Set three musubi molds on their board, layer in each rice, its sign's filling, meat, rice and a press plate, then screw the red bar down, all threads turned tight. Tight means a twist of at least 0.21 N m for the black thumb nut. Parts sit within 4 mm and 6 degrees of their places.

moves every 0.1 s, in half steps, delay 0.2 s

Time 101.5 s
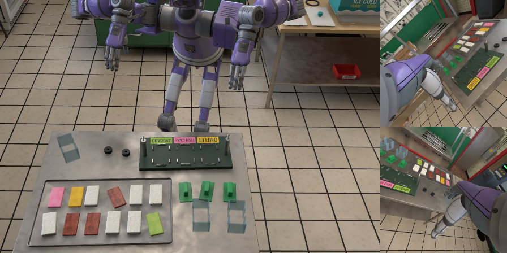C545 R440726576500600500473500404096t515488623i521606624m504606625r487607622e392708643 L549719543500600500527500596096t515512623i521394624m504394625r487393622e609688618

hold
Rm500498500
Ri498500500m500481499r500489501
Ri496500500m500456485r500458494
Ri495500500m502445462r502437467
Rm502459456r503450448
Ri498500500m502483469r502478458
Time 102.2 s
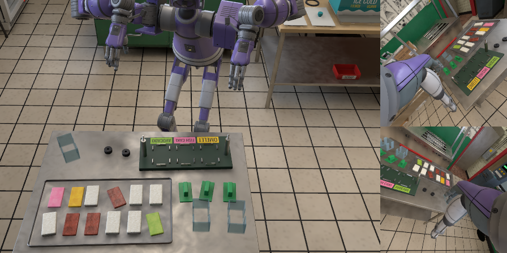C545 R440726576500600500473500404086t515488623i518605624m504572617r487576620e392708643 L549719543500600500527500596096t515512623i521394624m504394625r487393622e609688618

Rr501496480
Rm500499494r500499493
Rm500500496r500500495
Rr500501496 B503499504
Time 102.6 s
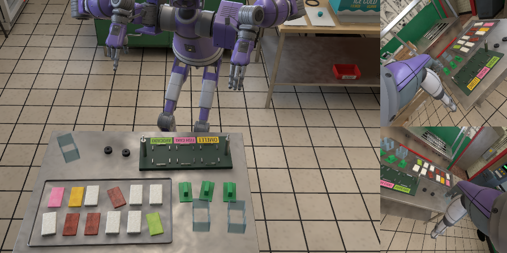C545 R440726576500600500473500404072t515488623i516605624m506544578r490540572e392708643 L549719543500600500527500596096t515512623i521394624m504394625r487393622e609688618

B512497514
B525494529
B537492544
B549490557
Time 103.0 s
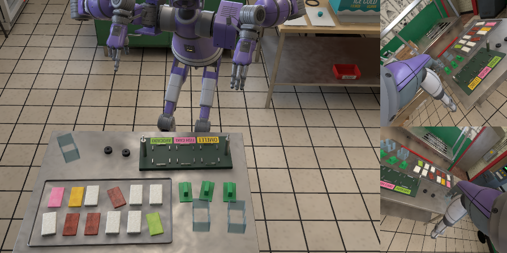C545 R442726573500600500476499403072t515488623i515605624m506544575r490540566e392708640 L551719543500600500524500597096t515512623i521394624m504394625r487393622e609688618

B556489566
B563488574
B566488577
B566488576
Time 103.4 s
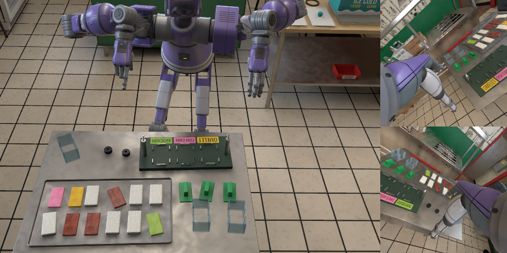C545 R452726543500600500492500400072t515488623i515605624m506544575r490540566e392708606 L565719532500600500508500600096t515512623i521394624m504394625r487393622e610688616

B564489575
B558490569
B550491560
B541492549
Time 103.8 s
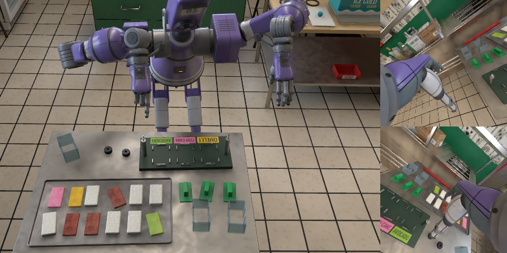C545 R473726508500600500514500401072t515488623i515606624m506544575r490540566e401708557 L586719521500600500486500599096t515512623i521394624m504394625r487393622e611688614

B530493535
B516496520
hold
hold
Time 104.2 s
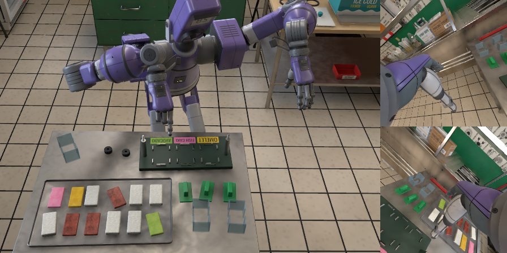C545 R488727491500600500526500403072t515488623i515606624m506544575r490540566e413708525 L599719518500600500474500597096t515512623i521394624m504394625r487393622e612688613

hold
hold
hold
hold
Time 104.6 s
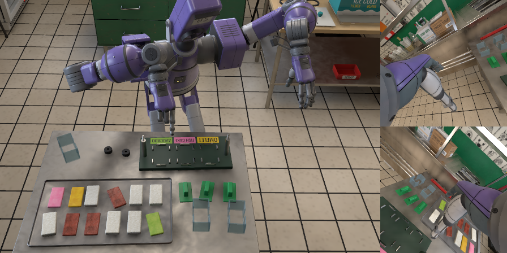C545 R489726491500600500527500404072t515488623i515606624m506544575r490540566e414708523 L600719519500600500473500596096t515512623i521394624m504394625r487393622e612688613

hold
hold
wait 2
R501502503501500498500
R506506505504498495500
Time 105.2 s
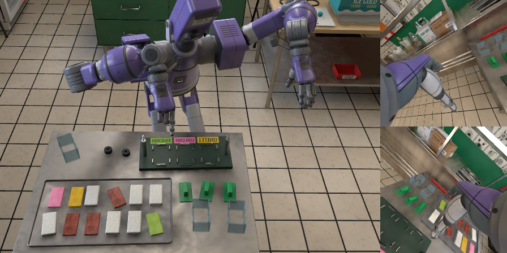C545 R489726490500600500527500404072t515488623i515606624m506544575r490540566e414708523 L600719519500600500473500596096t515512623i521394624m504394625r487393622e612688613

R511510510508498493500
R514512513512496488500
R518514518516496486500
R523518522520494481500e499526493
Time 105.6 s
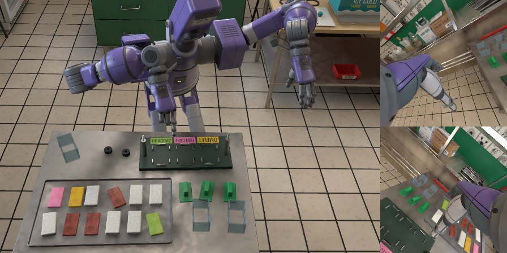C545 R491728492504600504528503404072t515488623i515606624m506544575r490540566e414709523 L600719519500600500473500596096t515512623i521394624m504394625r487393622e612688613

R526518528524494478500e497532492
R528518534528494474500e494536495
R530514539532496471500e490536497
R530512544536496468500e487538500
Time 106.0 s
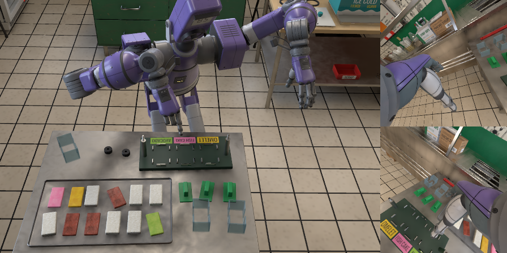C545 R496731497517597519533513406072t515488623i515606624m506544575r490540566e413714522 L600719519500600500473500596096t515512623i521394624m504394625r487393622e612688613

R530506548541496467500e487542500
R527498549544498464500e490544502
R527488549550500462500e485550504
R521478548553502459500e482548509
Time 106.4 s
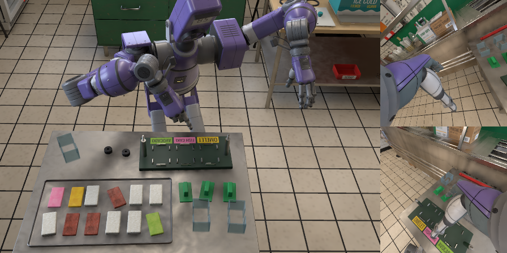C545 R503732506534585540539526412072t515488623i515606624m506544575r490540566e411722522 L600719519500600500473500596096t515512623i521394624m504394625r487393622e612688613

R516470545559502457500e480550513
R509460540563504457500e479550516
R502450532566506456500e480554519
R495440524570508456500e478556523
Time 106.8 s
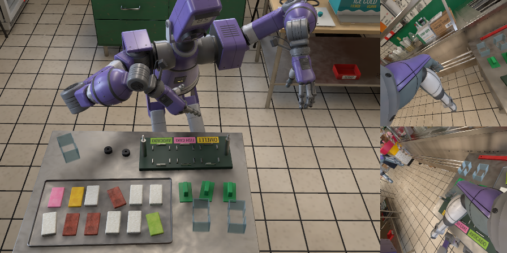C545 R508727518555551566549545425072t515488623i515606624m506544575r490540566e408732523 L600719519500600500473500596096t515512623i521394624m504394625r487393622e612688613

R484434510574510458500e479550525
R472430498577510460500e473548532
R463428484583512458500e473546538
R453430468585512459500e471542541
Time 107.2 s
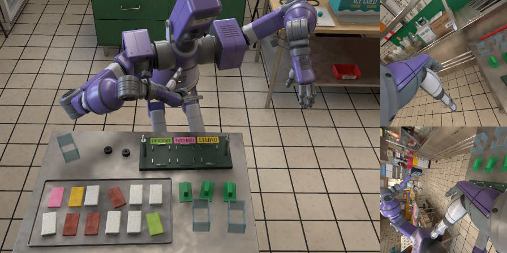C545 R507711523567489573563561452072t515488623i515606624m506544575r490540566e403742528 L600719519500600500473500596096t515512623i521394624m504394625r487393622e612688613

R445436453586512460500e473536542
R437444438590510462500e472532544
R431454428592510463500e473526547
R427468422591508464500
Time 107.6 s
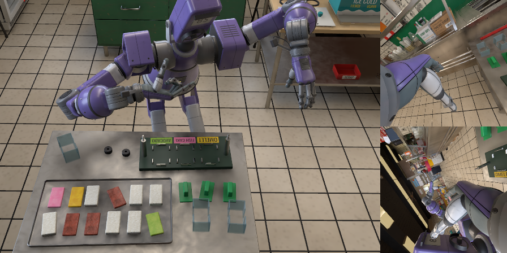C545 R497695514561434543578561483072t515488623i515606624m506544575r490540566e397750536 L600719519500600500473500596096t515512623i521394624m504394625r487393622e612688613

R424482418596504462500
R427498417602500461500
R428514420604494460500e480518546
R430532424608488457500e479514548
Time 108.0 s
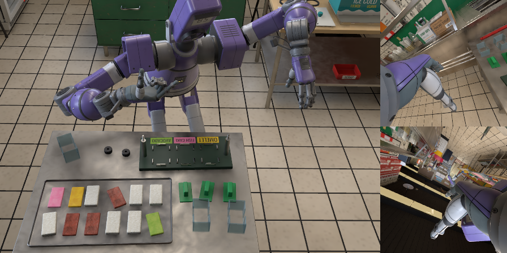C545 R481688496541410486591539515072t515488623i515606624m506544575r490540566e391755546 L600719519500600500473500596096t515512623i521394624m504394625r487393622e612688613

R437550429609486455500e482512545
R446568438606486456500e485512544
R455580451603484459500
R462592464606482456500
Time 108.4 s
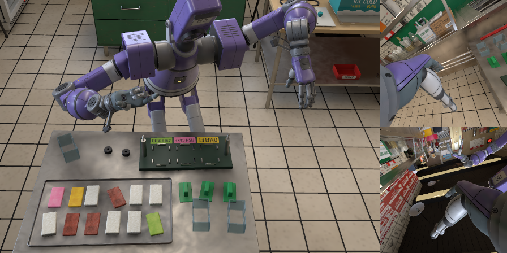C545 R466696478521436426593491535072t515488623i515606624m506544575r490540566e387757555 L600719519500600500473500596096t515512623i521394624m504394625r487393622e612688613

R469594481604480455500
R469590496599484457500e486498547
R455582500591494464500e488500548
R436570500574508481500e488498548
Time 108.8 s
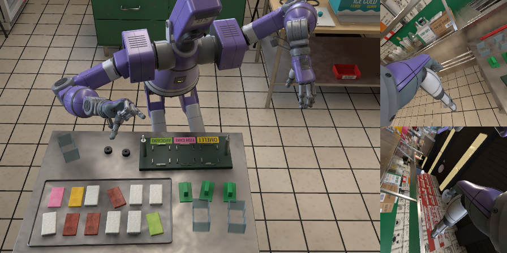C545 R459717471522496403579442520072t515488623i515606624m506544575r490540566e384758564 L600719519500600500473500596096t515512623i521394624m504394625r487393622e612688613

R414558498557520497500e489492546
R405552503549524509500e491492542
R401546512546526511500e493492541
R404540522544526510500e492486539
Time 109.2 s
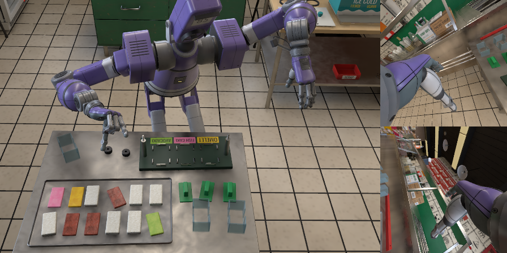C545 R445733471517541410571432482072t515488623i515606624m506544575r490540566e381757574 L600719519500600500473500596096t515512623i521394624m504394625r487393622e612688613

R409536531542524509500e492482539
R414532538542524509500e493478532
R421524544539522508500e494478535
R427520549539522508500e494476530
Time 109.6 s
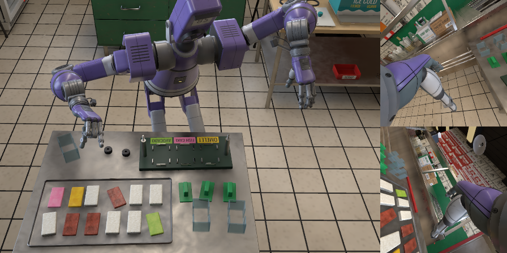C545 R425742477499567426570447451072t515488623i515606624m506544575r490540566e380755583 L600719519500600500473500596096t515512623i521394624m504394625r487393622e612689613

R434514552534520508500e496476527
R440510555532520507500e496476527
R445504553530518508500e496476527
R453500550528516507500e496474522
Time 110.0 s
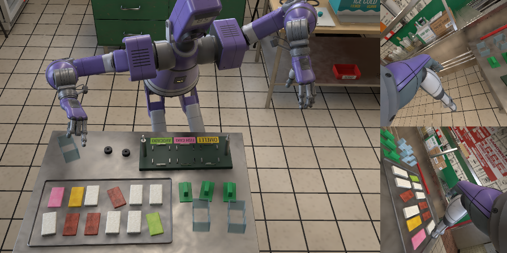C545 R409747488486583447563466430072t515488623i515606624m506544575r490540566e379750589 L600719519500600500473500596096t515512623i521394624m504394625r487393622e612688613

R458498549526514506500e497476521
R465498550524514505500e498480517
R469494545520512505500e499478515
R474494540517510506500e499484511
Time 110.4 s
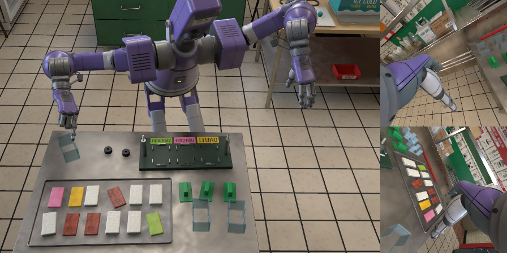C545 R399747499477591465555483419072t515488623i515606624m506544575r490540566e378745595 L600719519500600500473500596096t515512623i521394624m504394625r487393622e612688613

R479494534515508505500e499484506
R483494530513508504500e499486506
R486494524510506503500e500484509
R491496518508506502500
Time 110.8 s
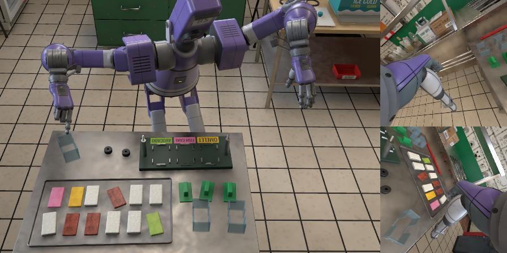C545 R394746508472593478550495414072t515488623i515606624m506544575r490540566e378742597 L600719519500600500473500596096t515512623i521394624m504394625r487393622e612689613

R494498513
R497498505
R498500504502500501500
R500500500
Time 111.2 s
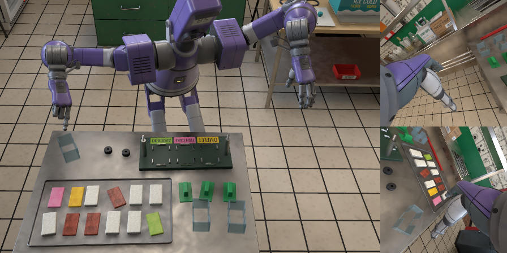C545 R392745512470594483547499412072t515488623i515606624m506544575r490540566e378740599 L600719519500600500473500596096t515512623i521394624m504394625r487393622e612688613

hold
hold
R499504502500494500500
R499512502498484499500t500503501i500498501
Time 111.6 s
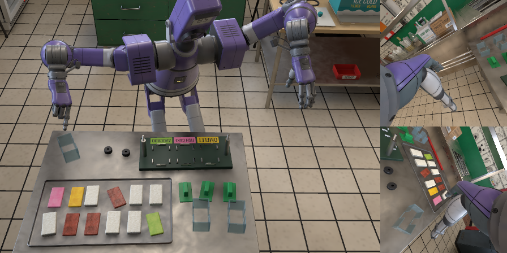C545 R392745512470594484547500412072t515488623i515606624m506544575r490540566e378740599 L600719519500600500473500596096t515512623i521394624m504394625r487393622e612688613

R499522502498468499500t500508502i500492502
R497532501500452500500t500511501i500488501
R496540503502438501500t500512500i500489500
R496546503500430500500t500510500i500493499
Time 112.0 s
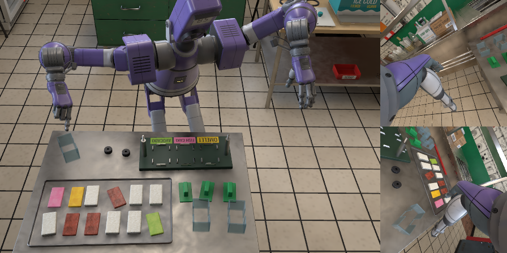C545 R392748512473594479560500420063t515493625i515599626m506544575r490540566e378742600 L600719519500600500473500596096t515512623i521394624m504394625r487393622e612688613

R497546501500428500500t500503500i500499500
R497548501500428500500t500517500i500484500m500500497r500500498e496500476
R496548500500426500500t500503500i500497500m500500499r500500499
R495548502500426500500t500513499i500488499m500500498r500500498
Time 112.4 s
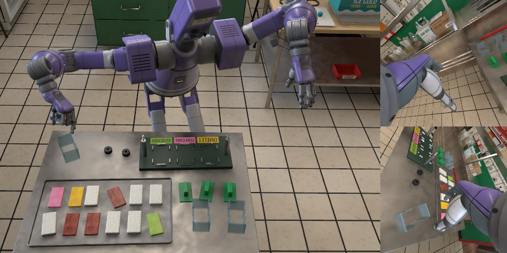C545 R392758512486594469591500458048t515504625i515590626m506544574r490540566e378745599 L600719519500600500473500596096t515512623i521394624m504394625r487393622e612688613

R496548500500428500500t500494500i500507500m500500502r500500501
R496548498499426502500
R496544498499432502500t500492500i500507500
R498536499499444502500e497478461
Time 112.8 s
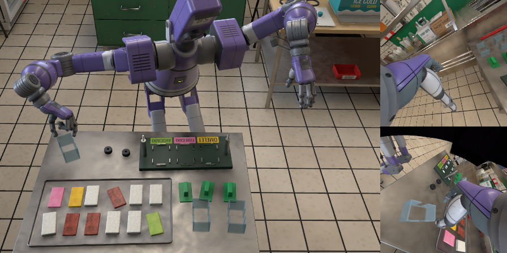C545 R392768512504594466600499509037t515511625i515583626m506544574r490540565e377745591 L600719519500600500473500596096t515512623i521394624m504394625r487393622e612688613

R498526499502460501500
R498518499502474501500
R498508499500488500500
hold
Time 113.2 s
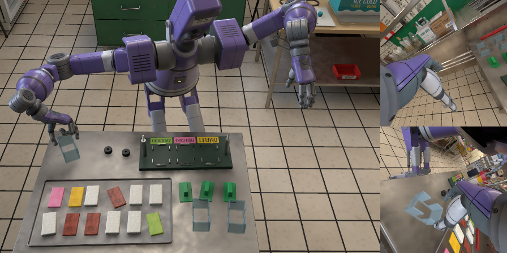C545 R392774512515594470590500544045t515506625i515587626m506544575r490540566e377741583 L600719519500600500473500596096t515512623i521394624m504394625r487393622e612688613

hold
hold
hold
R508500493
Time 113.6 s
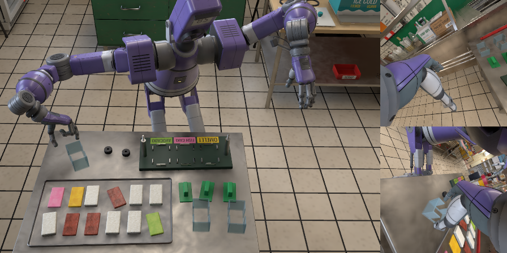C545 R392775512516594470588500547045t515506625i515587626m506544575r490540566e377741581 L600719519500600500473500596096t515512623i521394624m504394625r487393622e612688613

R516500486
R530500475500498500500
R536500467
R536498468
